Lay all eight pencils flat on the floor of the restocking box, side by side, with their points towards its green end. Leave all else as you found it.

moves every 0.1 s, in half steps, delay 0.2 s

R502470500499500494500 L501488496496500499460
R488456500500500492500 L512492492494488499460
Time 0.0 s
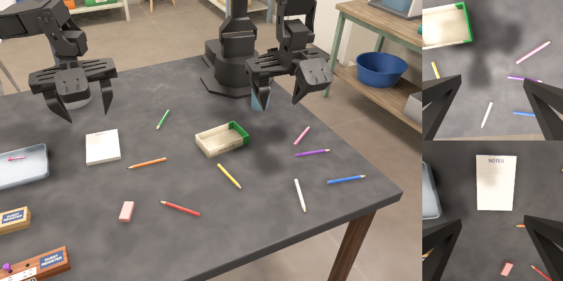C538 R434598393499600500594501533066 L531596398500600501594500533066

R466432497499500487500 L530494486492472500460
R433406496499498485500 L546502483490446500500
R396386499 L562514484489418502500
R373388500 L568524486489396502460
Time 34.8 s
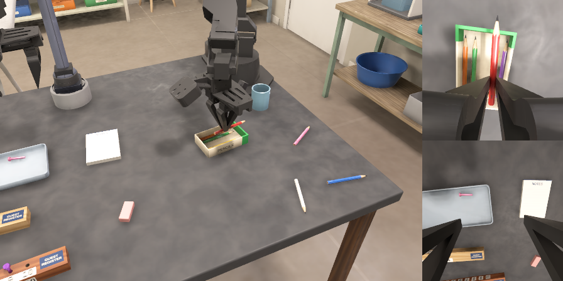C538 R404583395501600500594500534066 L502616405499600492554494416005

hold
L501484496
hold
L499486494494500501500
L485492485
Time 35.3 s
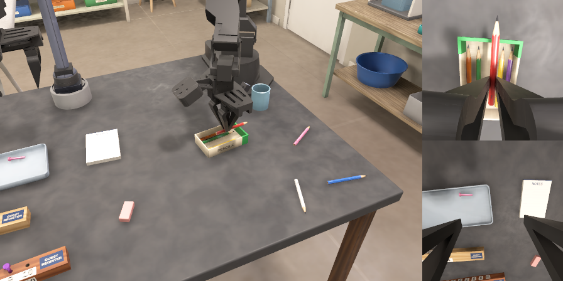C538 R404583395501600500594500534066 L503617407499600492553494415005

L470500476496500501500
L459508469
L457516469498502502500
L468522479
L482528490500502500500
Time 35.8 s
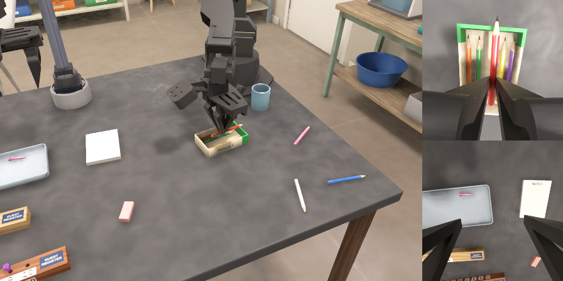C538 R404583395501600500594500534066 L499618405499600492554494416005

L494524491
L500520488
L504510482498500500500
L505500475496500501500
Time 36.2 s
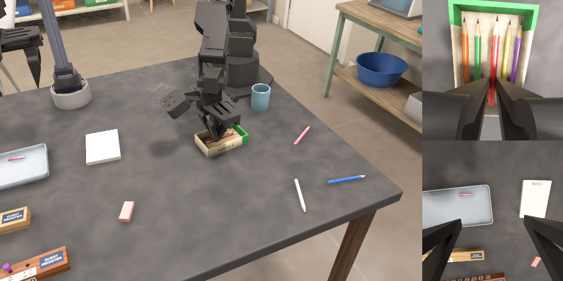C538 R404583395501600500594500534066 L496623404499600493553495415005

hold
hold
hold
hold
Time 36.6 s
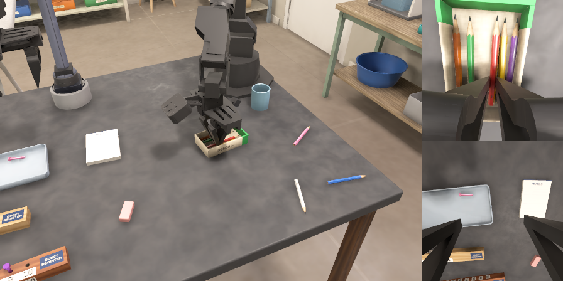C538 R404583395501600500594500534066 L497624402499600493553495415005

L499494485496500501510
L499494485496500501504
hold
hold
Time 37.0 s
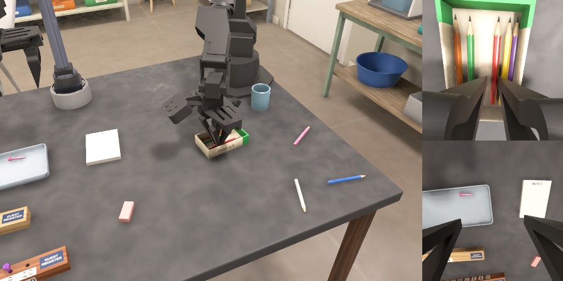C538 R404583395501600500594500534066 L497624402499600493552495415015

L499492487
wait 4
L499458487494498501500
L506428489492498500512
L539412500492492500500
L578412510492484500500
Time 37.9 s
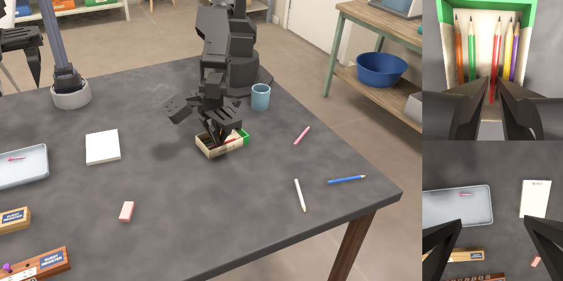C538 R404583395501600500594500534066 L497624402499600493552495415009

L626434522492472500500
L663458532494460499500
L684474538494452499500
L692482540496448497500
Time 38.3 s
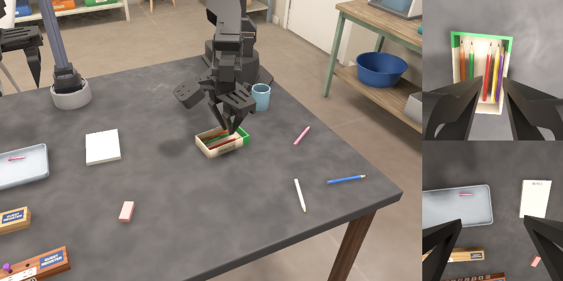C538 R404583395501600500594500534066 L506614403500600492557494418021

L685492534496454497500
L668504528496460497500
L626520522498472498500
L583534515500482500500
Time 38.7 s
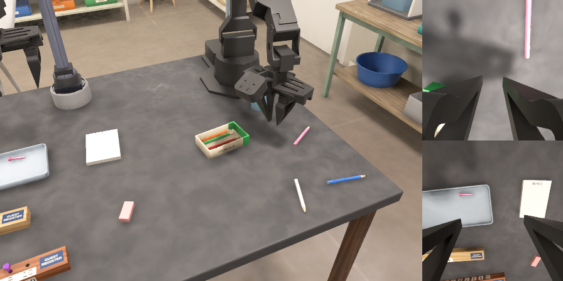C538 R404583395501600500594500534066 L535613409502600493576493435021

L543528507
hold
hold
hold
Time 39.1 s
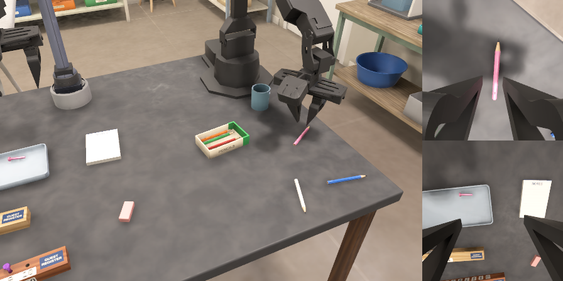C538 R404583395501600500594500534066 L551618413504600494583494445021

L504500499
hold
L501500496
L493508482
L486518469496500499500
L481530465
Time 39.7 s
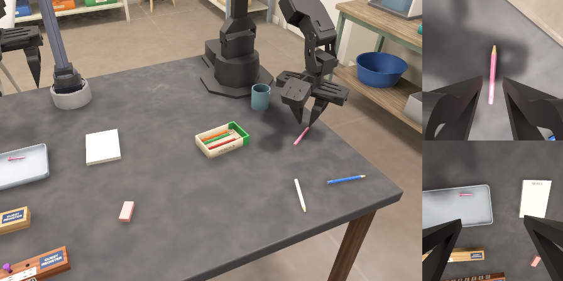C538 R404583395501600500594500534066 L551618413504600494583493445021

L483536472
L490532482498500500500
L493524493
L496516497
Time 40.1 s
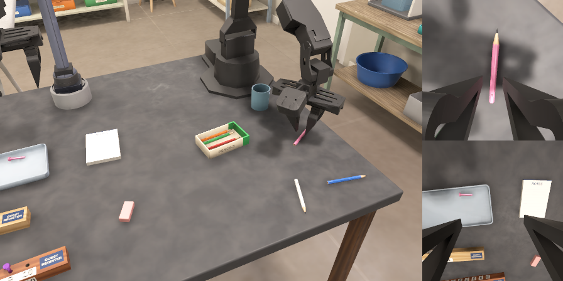C538 R404583395501600500594500534066 L549623409504600493583493445021

hold
hold
L498502500500500500479
hold
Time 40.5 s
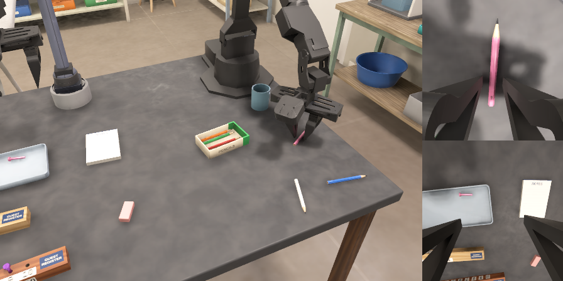C538 R404583395501600500594500534066 L548626408503600493583493445021

hold
hold
hold
hold
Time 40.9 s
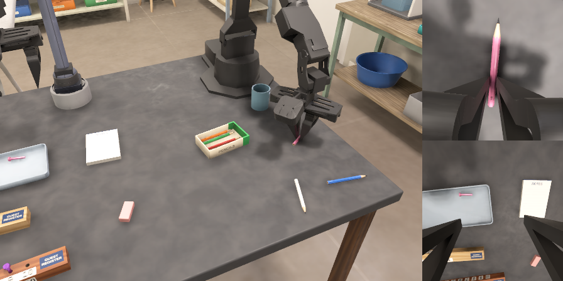C538 R404583395501600500594499534066 L548626409503600494584494445006

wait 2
L495458493495504497500
L484422489493510496500
L439402487493520496500
L393402484490532498500
L348428485492544498500
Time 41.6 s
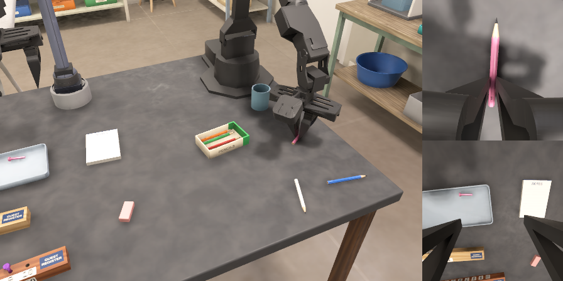C538 R404583395501600500594499534066 L547624409503600495583495444005

L318454491494552501500
L313484496496552501500
L325502499498546502500
L365516501498532502500
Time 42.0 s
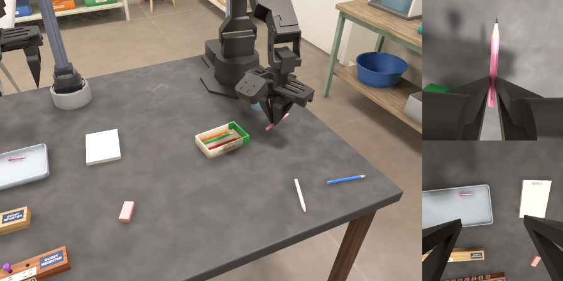C538 R404583395501600500594499534066 L528614407502600492570494429005

L408524499498520500500
L451524500
L478518499500506500500
hold
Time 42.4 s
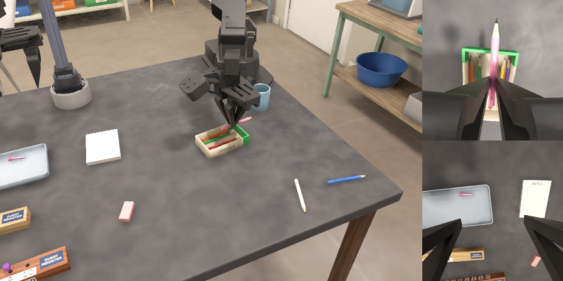C538 R404583395501600500594499534066 L504615407499600492555494417005

hold
hold
hold
L482500488498500502500
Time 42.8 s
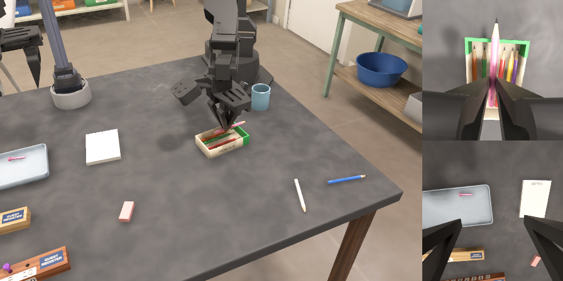C538 R404583395501600500594499534066 L502617407499600492553494416005

L468502475
L459510469
L462516468
L471524480
L484528490498502502500
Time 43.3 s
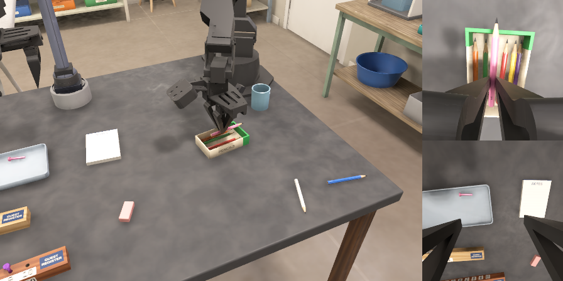C538 R404583395501600500594499534066 L499618406499600493554494416005

L491522496
L493516505
L491502506498500502500
L489492506495500503500
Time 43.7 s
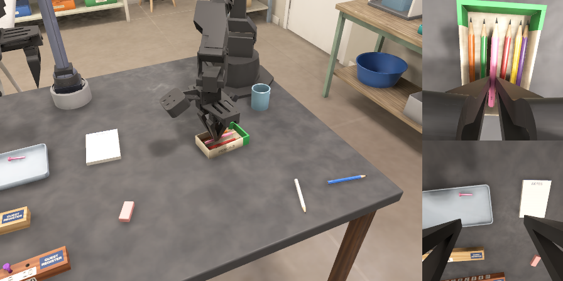C538 R404583395501600500594499534066 L496622404498600492553494416005

L491488504493500503500
hold
hold
hold
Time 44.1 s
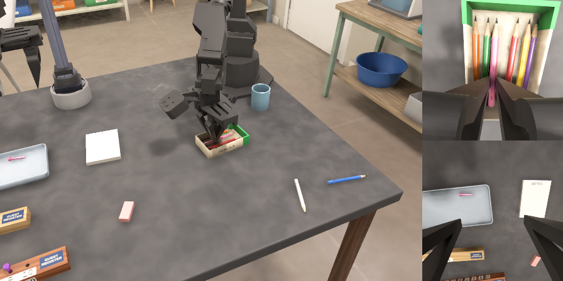C538 R404583395501600500594499534066 L495624405498600492553494415005

L495482493493500503510
L495482493494500501504
hold
hold
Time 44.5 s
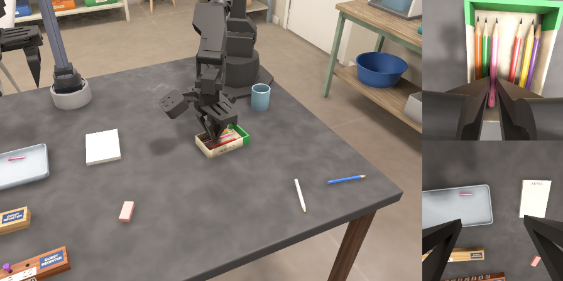C538 R404583395501600500594499534066 L495624406498600492553494415007

L497482493
L497482493493500503500
hold
hold
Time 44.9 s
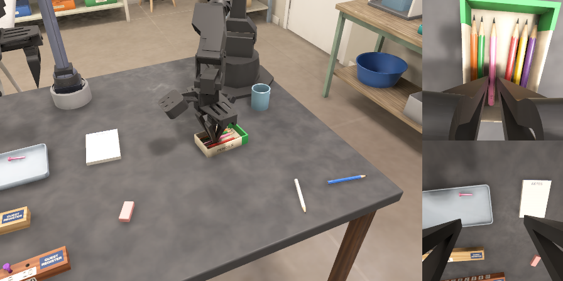C538 R404583395501600500594499534066 L495624406498600492553494415009

hold
L498470489
L501462486
L504468482494500501500
L507478477496498501500
L507484477
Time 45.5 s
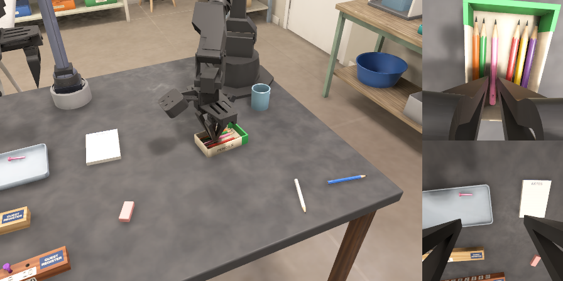C538 R404583395501600500594499534066 L495623406498600493553495415009

L504488480
hold
L500492490498500500491
hold
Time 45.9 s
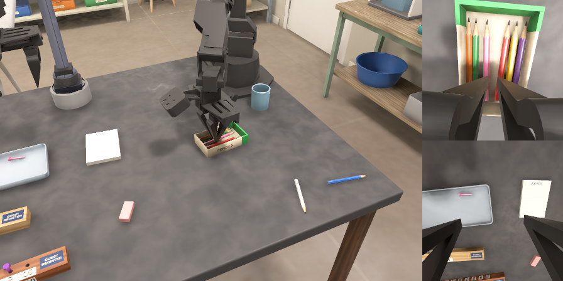C538 R404583395501600500594499534066 L496622404498600492554494416009

hold
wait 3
L499502496
L500510500
L500514500500500500500
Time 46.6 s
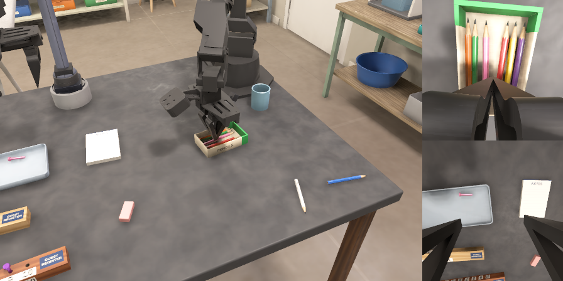C538 R404583395501600500594499534066 L496622404498600492553494416000

L502516502
hold
hold
hold
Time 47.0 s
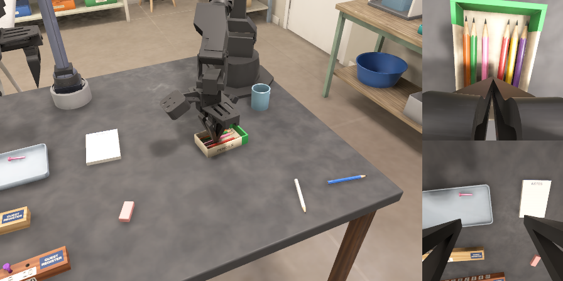C538 R404583395501600500594499534066 L496624404498600492553494416000

hold
L502502500498500500511
hold
hold
hold
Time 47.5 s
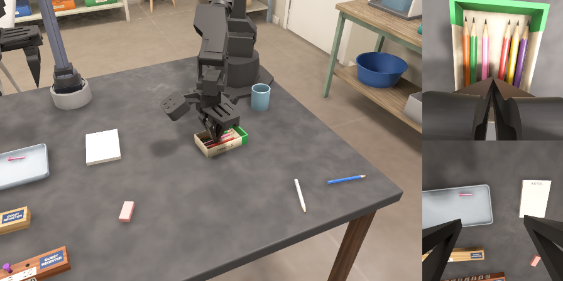C538 R404583395501600500594499534066 L496624404498600492553494416000

hold
hold
L499464494496500501500
L501434486491498502510
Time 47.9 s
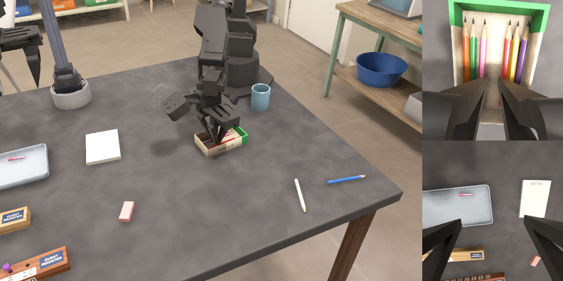C538 R404583395501600499594499534066 L496624404499600492553494415011

L517410467489488502500
L540402443487472503500
L575426422493450503500
L605454407497430504500
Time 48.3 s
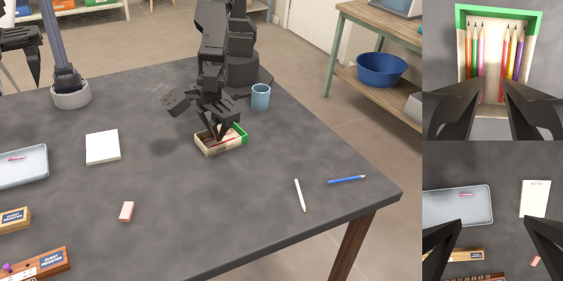C538 R404583395501600499594499534066 L497620404499600492554494416021

L621476396499414504500
L629490392501404504500
L632490386499400506500
L632490386497404505500
